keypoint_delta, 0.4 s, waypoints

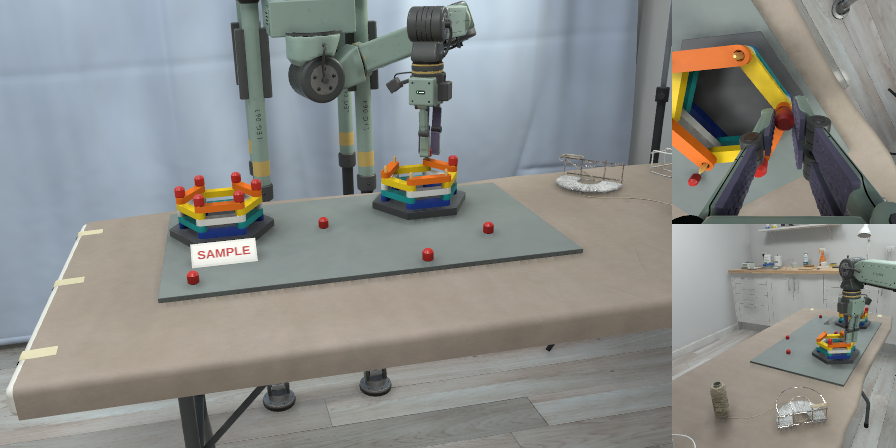R 173 358 1369, 0 100 0, 43 0 90, 16. Base. Camera 470, -2 36 93, 100 4 0

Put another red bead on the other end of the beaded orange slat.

R500503500495500489505500510 B500500500
